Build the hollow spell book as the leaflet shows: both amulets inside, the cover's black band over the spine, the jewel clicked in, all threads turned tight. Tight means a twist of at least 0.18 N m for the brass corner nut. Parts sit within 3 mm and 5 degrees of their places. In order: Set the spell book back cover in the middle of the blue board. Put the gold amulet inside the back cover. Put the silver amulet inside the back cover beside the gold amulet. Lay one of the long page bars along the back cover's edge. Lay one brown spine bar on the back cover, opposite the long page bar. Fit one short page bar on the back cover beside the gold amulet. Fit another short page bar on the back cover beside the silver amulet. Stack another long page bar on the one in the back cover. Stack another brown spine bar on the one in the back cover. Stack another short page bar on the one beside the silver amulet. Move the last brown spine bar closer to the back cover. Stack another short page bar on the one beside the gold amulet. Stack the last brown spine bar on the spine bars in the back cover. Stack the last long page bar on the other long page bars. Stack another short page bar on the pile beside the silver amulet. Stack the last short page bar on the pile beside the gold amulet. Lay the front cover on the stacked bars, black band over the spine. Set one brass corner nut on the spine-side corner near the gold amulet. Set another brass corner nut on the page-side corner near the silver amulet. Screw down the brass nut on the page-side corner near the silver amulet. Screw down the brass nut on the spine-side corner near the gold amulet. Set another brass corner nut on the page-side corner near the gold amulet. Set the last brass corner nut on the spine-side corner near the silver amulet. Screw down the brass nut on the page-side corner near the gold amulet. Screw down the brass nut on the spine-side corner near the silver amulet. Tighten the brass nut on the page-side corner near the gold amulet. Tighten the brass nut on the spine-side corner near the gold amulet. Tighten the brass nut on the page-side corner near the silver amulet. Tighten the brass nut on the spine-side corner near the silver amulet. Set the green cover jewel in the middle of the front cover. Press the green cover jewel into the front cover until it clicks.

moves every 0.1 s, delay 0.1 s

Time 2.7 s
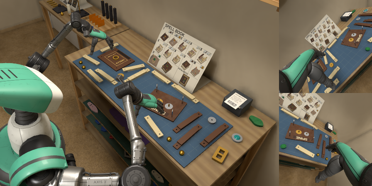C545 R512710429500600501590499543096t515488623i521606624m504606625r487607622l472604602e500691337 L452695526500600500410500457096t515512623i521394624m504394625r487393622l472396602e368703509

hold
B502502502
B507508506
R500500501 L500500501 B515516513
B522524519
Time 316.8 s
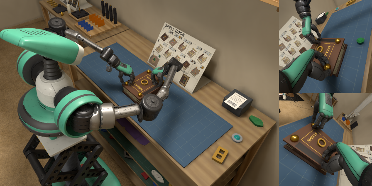C545 R530749520500600501431500572012t515533624i524560625m506560625r490540566l479539560e515704429 L484749522499600500400499498019t517470624i524437625m506437625r491460558l479459553e387681562

Rt501510497r500500497 L502499501499538499500
R501508499i499496499r500500497l501501497 L501500500499539499500e507527501
Rt499492503i501502501m500505502r500500502l500500502 L501500500500544500500r500499499l500500499
Ri501504501r500500502l500500502 L501500500500547501500t498493498i499505499m500503499
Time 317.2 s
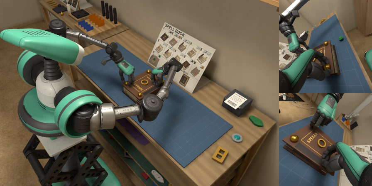C545 R530750520500600501431499572000t516543621i523557624m506555623r490540563l479539556e515704429 L484749522500600500419500559019t517470624i524436625m506436625r490459557l478458551e388687562

R503508498i501505502r500501503 L502499500499539500500t500498500i500502500m500501500l501500500
Rt499492502i501505502r500500502l500500502 L502499500499524500500t501501500i500499500m500499500r500501501l500500501
Rt499491502i501505502m501503501l500500501 L501500500500505500500t500501500i500498500
Rt499491502i501505502 L500501500500488501500t500501500i500498500m500498500
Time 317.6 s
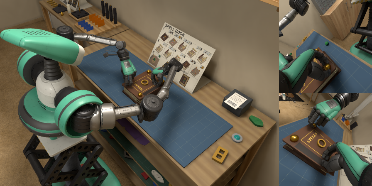C545 R530750520500600502431499572004t516539623i523558624m506559625r490540565l479539559e515704429 L485748522500600500458500591020t517471625i524436626m505436625r490458556l478458551e397693560

Rt499491502i501506502 L500501500500469501500t500501500i500498500m500498500
Rt499490502m500502501 L501500500500456500500m500498500e473484505
Rt499490502i501507502m500502501 L501499500500454499500
L501499500500458499500t499501500i500499500r500500502l500500501
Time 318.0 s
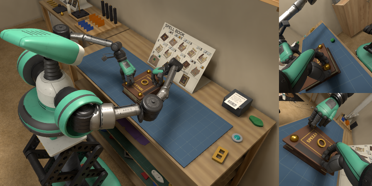C545 R530749520500600502431499572009t515536623i523558625m507560625r490540566l479539559e515704429 L485749522499600500429499570024t517473625i524433626m505433625r490459557l478458552e390690562

Rt499491502i501507502 L500501500499460500500r500500504
Ri501508502 L501501500499459500500m501500500r500501503l501503504e495508501
Rt499492503 L502500500500458500500t499501500r500501506l501501503e501524501
L502500501500454500500l501502505
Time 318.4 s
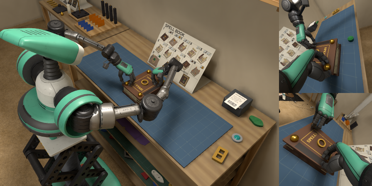C545 R530749520500600502431499572011t515534624i523559625m507561625r490540566l479539559e515703429 L484749522500600499401500517026t516474625i524433626m506433625r490459560l478459553e385687562

L502500501500451500500t499497500i500503500m500502500r500500504l501501505
Ri501505501m500499500 L502500501501460500500t499498500i499502500m500501500l500501503
R501509498t500493501i501503501 L502500501501475500500t500493498i499504499m500503499r500499500
Ri501502500 L501501501500493501500t500497500i500503500m500503500r500500501
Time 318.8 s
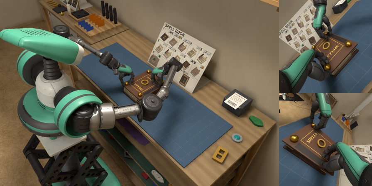C545 R530749520500600501431499572015t515533625i524563626m507562626r490540566l479539559e515703429 L484749522501600499409500459024t515473625i524434626m506434625r490460565l479461559e392693561

Ri501501500 L501501501500510501500t500496499i500502499m500501499r500499500
L501501501500529501500t501492498i500504499m500503499r500500498l501499498
Rt500494501i501500500 L500501501500543501500t501488497i499505499m500504499r500500497
Rt500494501i500499500 L501500501500548500500i499505499m500504499r500500497l501499497e479492503
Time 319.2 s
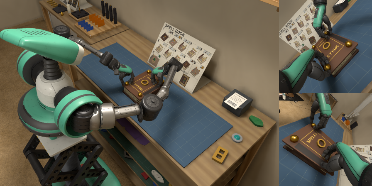C545 R530749520500600501431499572015t515532625i525564626m507561626r490540566l479539559e515703429 L485749522500600499409500458021t515471624i524436625m506435625r490460566l478461559e390693562

Rt500494500 L501500501500546500500t499490497i499506498m500505498r500500497
Rt500495500i499498500 L501500501499544500500i499506498r500500497l500500498
R502509498i499498499 L502500501499543500500r500500497l500500498
L502500501499544499500t498491498r500500497l500500498
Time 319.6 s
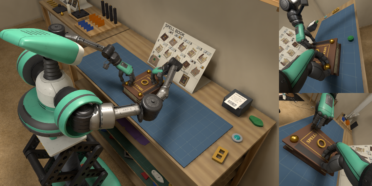C545 R530749520500600501431499572016t515531625i525563626m507561626r490540566l479539559e515704429 L484749522499600500403499524019t517469624i524436625m506435625r490460562l479460556e385691563

Rt501497500i499498499 L501500501499548500500e522510496
Rt501497501 L501500500499548500500t498494498i499504499m500503499l500500499
Rt501498501 L502500500499537500500t500498500i500501500m500501500r500500501l500500501
Rm499499500 L502500500499524500500t500501500i500499500m500499500
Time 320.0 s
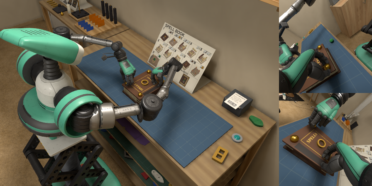C545 R530749520500600501431499572015t515531624i524561625m507561625r490540566l479539559e515703429 L484749522500600501445499584019t516470624i524436625m506435625r490460559l479460553e393695561

L501500500499512500500t500501500i500498500m500498500
Rt500498501
Rt500498501
hold
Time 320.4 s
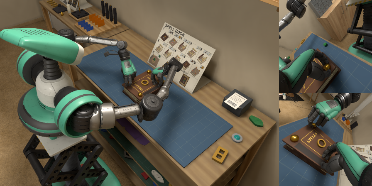C545 R530749520500600501431500572013t515532624i523561625m506560625r490540566l479539559e515703429 L485748522500600499465501594023t517472624i524434625m506433625r490460560l478460555e398697560

Rt500498501 Lm500501500
Rt500498501
Lt500500499
Rt500498501m501500500 L502501501
hold
Rt500498501
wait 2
Rt500498500 L500500500500492500500
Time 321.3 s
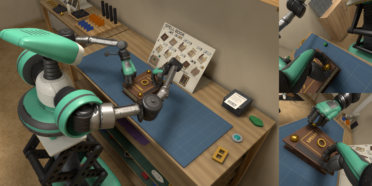C545 R530749520500600501431500572012t515533625i523561625m507560625r490540566l479539559e515703429 L485749522500600499465501594023t517472623i524434625m506434625r490460560l478460555e398697559

L500500500501483500500e485492505
L500500501501468500500t500500501m500499500
L500500501500456500500
Rm499501500 L500500500500454500500
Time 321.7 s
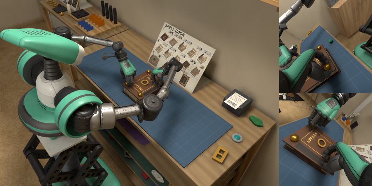C545 R530750520500600501431500572012t515533624i523561625m507560625r490540566l479539559e515704429 L485749522499600501435499576024t517472624i524434625m506433625r490460560l478460555e393695561

L500500500500457500500
L501500500500457500500
L501500500500456500500e497510500
L501500500500454499500m500501500
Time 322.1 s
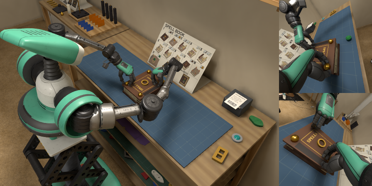C545 R530749520500600501431500572012t515533624i523561625m506561625r490540566l479539559e515703429 L484749522499600500402499522024t517472624i524433625m506433625r490460560l478460555e385690563

Rt501498501 L501501501500451499500
L502500501501453500500
L502501501501464500500
L502501501501478500500t498496500m500503500r500500506l500501505
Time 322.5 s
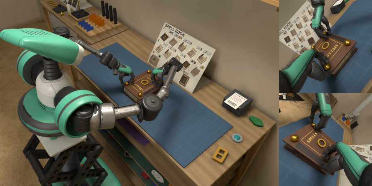C545 R530749520501600501431500572013t515533624i523561625m506561625r490540566l479539559e515703429 L484749522500600500407500463024t517472624i524433625m506433625r490460560l478460555e391695561

L501502501500490501500t498495500m500504500
L500501501t499500500m500504500
Lt500492498i499504499m500503499
Lt502479493i499510497m499509496r500500498l501499498
L501501501500501500500t503467486i498516495m499514493r500500497
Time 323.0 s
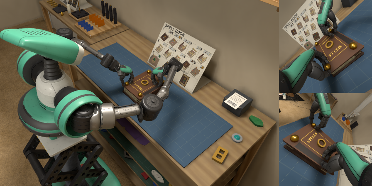C545 R530749520501600501431500572012t515534624i523561625m506561625r490540566l479539559e515703429 L484749522500600500417500445021t515471625i524434625m507436625r490460566l478461559e395696560

Rt501497501 Lt503471488i498513496m499513494l501499497
Lt502477491i498510497m500510496r500500497l500500498
Lt503474489i498512496m500512495r500500497l500500498
Lt503470487i498514495m500513494l500500498
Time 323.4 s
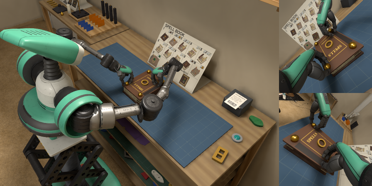C545 R530749520501600501431500572012t515534624i523561625m506561625r490540566l479539559e515703429 L484749522500600500416500445017t516468624i523436625m506437624r491460563l479460557e395697560

Lt503468486i498515495m499514494r500500497l500499498
L501500501500501500500l500499498
L501500501500506500500r499499497l500499498
L501500501500510500500l500499498
L501500501500512500500
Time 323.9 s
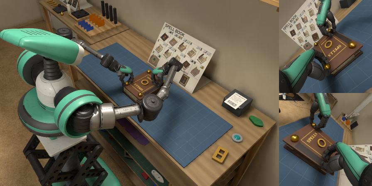C545 R530749520501600501431500572012t515534624i523561625m506561625r490540566l479539559e515703429 L484749522500600500414500449016t516468624i524436625m505437624r490460558l479459553e394697561

L501500501500512500500r500499499l500499498
L501499501500512500500t501472488i498513495m501512494r500499499
L501500501500512500500t501469486i498515495m501514494l500500499
L502500501500512500500t500474489i498513496m500512495r500499499
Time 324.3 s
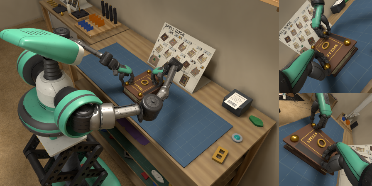C545 R530749520501600501431500572012t515533624i523561625m506561625r490540566l479539559e515703429 L484749522500600501407500462016t517468624i524436625m505437624r490459557l478458551e390696561

L501500501500513500500t499478491i498510496m499510496e493495501
L501499501499513500500t500474489i498512496m499511495r500499499
L501500501499512500500t500471487i498514495m500513494
L501499500500512500500t501469486i498516494m500514493
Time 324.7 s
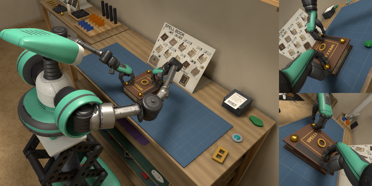C545 R530749520501600501431500572012t515533624i523561625m506561625r490540566l479539559e515703429 L484749522500600500402500482017t517468624i523436625m505437624r490457556l478458551e387695562

L501499500500512500500t500472488i498514495m500512494
L501499500500512500500t499477491i499511496m500510495
L501499500500512500500t498479492i499510497m500509496
L501499500500512500500
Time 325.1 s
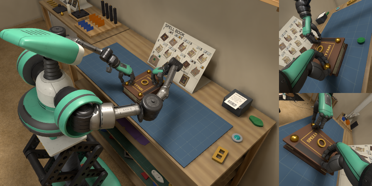C545 R530749520500600501431500572012t515533624i523561625m506561625r490540566l479539559e515703429 L484749522500600501400500500017t517468624i523436625m505437624r490457556l478458551e385695562

L501499501499512500500
L501499501499512500500
L501499500500512500500
L501499500500512500500t499478492i498511497m500511496
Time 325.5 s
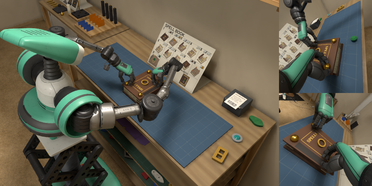C545 R530749520501600501431500572012t515533624i523561625m506561625r490540566l479539559e515703429 L484749522500600500401500515017t516468624i524436625m505436624r490457556l478458551e384695562

L501499500500512500500t499475490i498513496m500512495
L501500500500512500500t499472488i498515495m500513494
L501500500500512500500t498470486i498517494m500514493
L501499499500509500500m501513494
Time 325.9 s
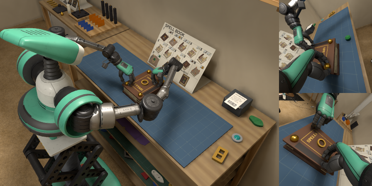C545 R530749520501600501431500572012t515533624i523561625m506561625r490540566l479539559e515703429 L484749523500600501405500532017t518468624i523435625m505437624r490457556l478458551e384695562

Rt500497500 L501499499500506500500
L501500499500505500500t498470487
L500500499500504501500
Rm501500500 L500500499500504501500
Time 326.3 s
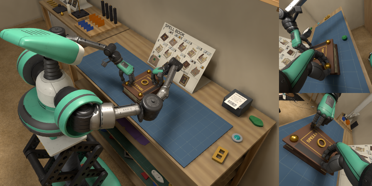C545 R530749520500600501431500572013t516533624i523560625m506561625r490540566l479539559e515703429 L485749523501600501410501544016t518468624i524435625m506438624r490457556l478458551e384696562

Rt499498501 L501500500500500500500
hold
Lt496469486m499511495
hold
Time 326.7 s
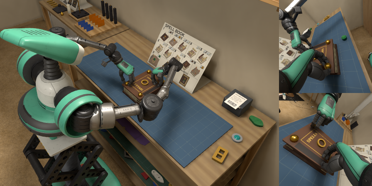C545 R530749520500600501431500572013t515533624i523560625m507561625r490540566l479539559e515703429 L485749523501600500410501544016t518468624i524435625m506438624r490457556l478458551e384696562

hold
L501500500500499500500t497478491i498512496m500508496
Lt499493498i500504499m500502499
L501500500500498500500t500501500i500499500m500499500
Lt500501500i500499500m500499500
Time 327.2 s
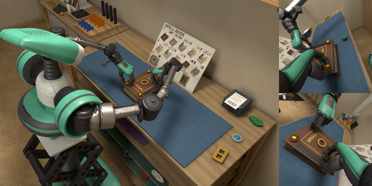C545 R530749520500600501431500572012t515533624i523560625m507561625r490540566l479539559e515703429 L485749523501600500410501543017t517468624i524435625m505438624r490457556l478458551e384696562

L500500500500499500500t500501500i500498500m501498500
Rt500497502 L500499500500499501500t500502500i500498500m500498500
L501493500500501501500t500505500i500496500m500495500r500501502l500501501
L502485499500502500500t499506500i500496500m500495500r500501504l500502504
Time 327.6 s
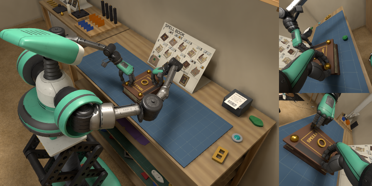C545 R530749520500600501431500572012t515534624i523560625m507561625r490540566l479539559e515703429 L485749523501600500409501541022t517471624i524433625m506435625r490457556l478458551e384696562

L507480494500494500500t498504500i500498500r500502507l501503504
L512479487500484500500t498501500i500501500l501501505
L518486480500475500500r500500503
R501508499t500496500 L522495476500470500500r500500502l500500503
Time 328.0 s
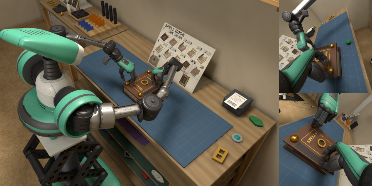C545 R530749520501600501431500572012t515534625i523560625m507561625r490540566l479539559e515703429 L487741520501600500405501532031t516476624i524430625m506430625r490459562l478461555e387693562

L524500474500468500500r500500502e542493490
L523501474500467500500r500500502l500500502
L523500474500467500500r500500502
Rt500496501 L522500474500468500500l501500501
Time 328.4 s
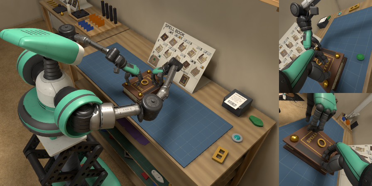C545 R530749520500600501431500572012t515534624i523560625m507561625r490540566l479539559e515703429 L496740509500600501401500487030t515476624i524431625m506430625r490459564l478461558e404690558

L519501478500472500500
R500508499 L515503483500478500500e533498478
R500508499 L509507490500487500500
L504510496500494500500
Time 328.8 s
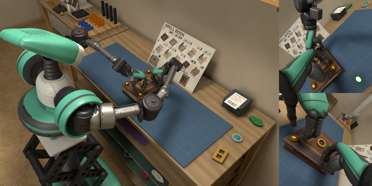C545 R530749520500600501431500572012t515534624i523560625m507561625r490540566l479539559e515703429 L503740500500600500413500452030t515476624i524431625m506430625r490459566l479461559e422690548

L501508499
hold
hold
hold
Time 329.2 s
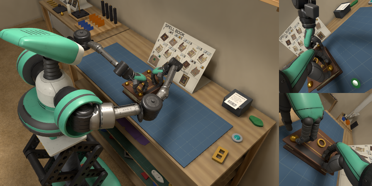C545 R530749520500600501431500572012t515533624i523560625m507561625r490540566l479539559e515703429 L504743498500600500417500444030t515476624i524431625m506430625r490459566l479461559e424691546

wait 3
L501504501
L501507502
L501510502499500500500
L501511501
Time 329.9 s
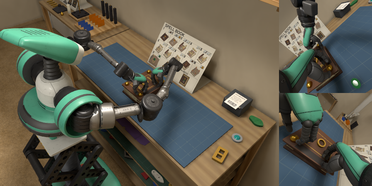C545 R530749520500600501431500572012t515533624i523560625m507561625r490540566l479539559e515703429 L505745498500600500417500444030t515476624i524431625m506430625r490459566l479461559e424692546

L501510500
L501508500t500498500i500502500m500502500
Lt500496500i500505500m500504500
Lt500496500
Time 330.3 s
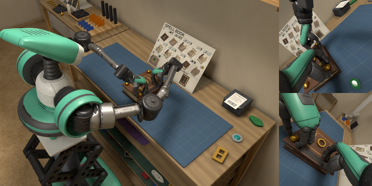C545 R530749520500600501431500572012t515533624i523560625m507561625r490540566l479539559e515703429 L505749498500600500417500444028t515475624i524432625m506431625r490459566l479461559e424694546

L501500501t500496500i500504500m501504500
Lt499500500i499500500m500499500
Lt500496499i499501500m500501500r500500499
Lt501491498i499503499m500502499r500500497l500500497
Lt501489497i499505498m500504498
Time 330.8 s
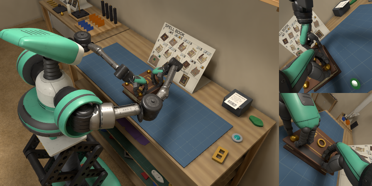C545 R530749520500600501431500572012t515533624i523560625m507561625r490540566l479539559e515703429 L505749498500600500417500444022t515472624i523436625m506435625r490459565l479461559e424694546

Lm500503499r500500497
Lt501489498i500505499m500503500r500500497l501499498
Rt500497501 L501500501500501500500m500503500l501499498
L501500501500508500500m500503499r500500497l501499498
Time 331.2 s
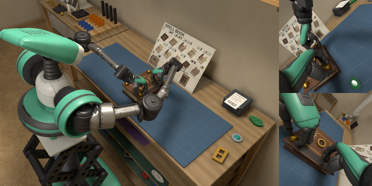C545 R530749520500600501431500572012t515533624i523560625m507561625r490540566l479539559e515703429 L505749498500600500417500444020t515471624i524436625m506436624r490459561l479460556e424694546

L501500501500517500500t500490497l500500498
L501501501500531501500r500499497l500500498e482496514
L501501501500544501500
L501500501499550500500r500499498l500499498
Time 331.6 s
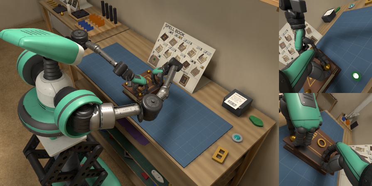C545 R530749520500600501431500572012t515533624i523560625m507561625r490540566l479539559e515703429 L505749498499600500403499475019t516471624i524437625m506437624r490459558l479460553e420693549

L501500501499550500500e483495510
L501500501499548500500i499506498r499499498
L501500500499545499500
L501501500499545499500
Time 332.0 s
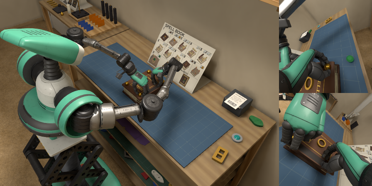C545 R530749520500600501431500572012t515533624i523560625m507561625r490540566l479539559e515704429 L505749499499600501411499545019t516470624i524436625m506436624r490458556l479459551e413692554

L501501501499546500500
Rt501497501 L501500500499543500500t500494498i499504499m500502499
L501500500500532500500t500499500i500501500m500501500e518508487
L501500500500517500500t500501500i500499500m500499500
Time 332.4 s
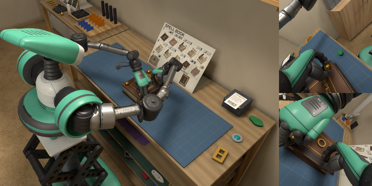C545 R530749520500600501431500572012t515533624i523560625m507561625r490540566l479539559e515704429 L505749499500600500448500586020t515470624i524436625m506436624r490458556l478459551e417699550

L501500500500500500500t500502500i500498500m500498500
L500501501500483500500m500498500
L500500501501467500500e482486513
L501500501500457500500
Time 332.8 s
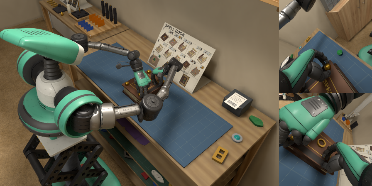C545 R530749520500600501431500572012t515534624i523560625m507561625r490540566l479539559e515703429 L505749499500600500452500587024t515473624i524434625m506434624r490458556l478459551e418699550

L501500500500456499500
L500501499500458500500i500499500r500500501l500500501e492494505
L501500499499456500500e498509501
L502500500499453500500t500501500m500499500r500502503l500501503
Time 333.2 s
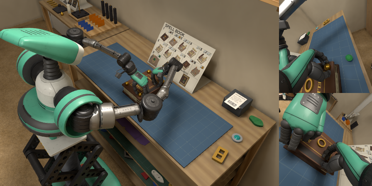C545 R530749520500600501431500572012t515534624i523560625m507561625r490540566l479539559e515703429 L504749498499600501407499536024t515473624i524433625m506434624r490458556l478459552e412693554

L502500501500450500500r500503503l501501504
Rt500497501 L501499501501449500500r500502503l500500503
L501500500501455500500t500496501i500504500m500503501r500500507l501501506
L501500500501468500500
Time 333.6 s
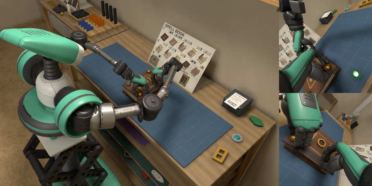C545 R530749520500600501431500572012t515534624i523560625m507561625r490540566l479539559e515703429 L505749498500600499406499465026t515474624i524433625m506433625r490461560l478459555e418696550

Lt500499500m500504500
L501501501500503500500t500497498i499500499m500500499
L501501501500522501500t501492497i499502499m500501498r500499498l500500498
L501501501500539501500t501488497i499503499m500502499r500500497e477496516
